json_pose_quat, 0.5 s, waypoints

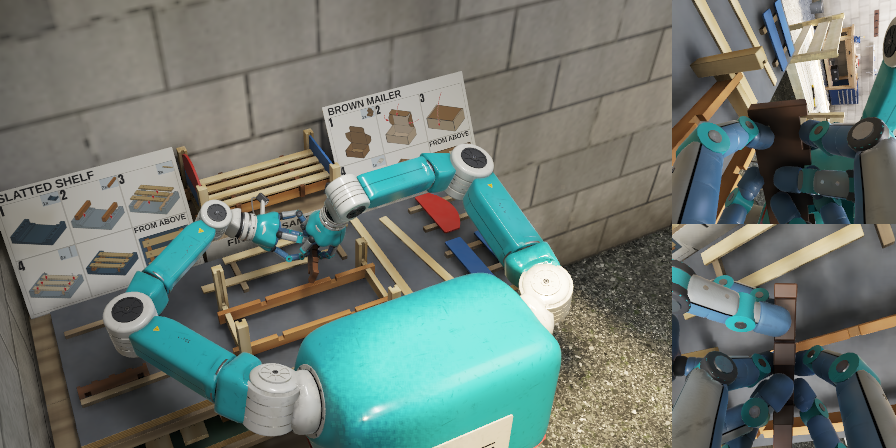R 426 49 200, 41 20 -89, -82 -34 -46, 14, tips 0 -14 123, 14 0 123, 0 13 123, -15 0 122. L 453 47 204, -27 -89 -36, 44 -45 78, 38, tips 0 23 122, 18 0 121, 0 -28 122, -27 0 122. Base. Camera -669 468 1293, 69 -30 -66, -41 -91 -2
{"right": {"position": [0.426, 0.049, 0.200], "rotation": [0.204, -0.810, 0.537, -0.120], "gripper": 0.014, "thumb": [0.000, -0.014, 0.123], "index": [0.014, 0.000, 0.123], "middle": [0.000, 0.013, 0.123], "ring": [-0.015, 0.000, 0.122]}, "left": {"position": [0.453, 0.047, 0.204], "rotation": [0.511, 0.817, 0.120, -0.239], "gripper": 0.038, "thumb": [0.000, 0.023, 0.122], "index": [0.018, 0.000, 0.121], "middle": [0.000, -0.028, 0.122], "ring": [-0.027, 0.000, 0.122]}, "base": [0.000, 0.000, 0.000]}

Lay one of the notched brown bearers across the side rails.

{"right": {"position": [0.426, 0.049, 0.201], "gripper": 0.000, "thumb": [0.000, 0.002, 0.114], "index": [-0.007, -0.001, 0.111], "middle": [0.000, -0.007, 0.110], "ring": [0.006, -0.001, 0.110]}, "left": {"position": [0.453, 0.047, 0.203], "rotation": [0.511, 0.817, 0.120, -0.238], "gripper": 0.056, "thumb": [0.000, 0.033, 0.123], "index": [0.038, 0.000, 0.123], "middle": [0.000, -0.037, 0.122], "ring": [-0.038, 0.000, 0.122]}}
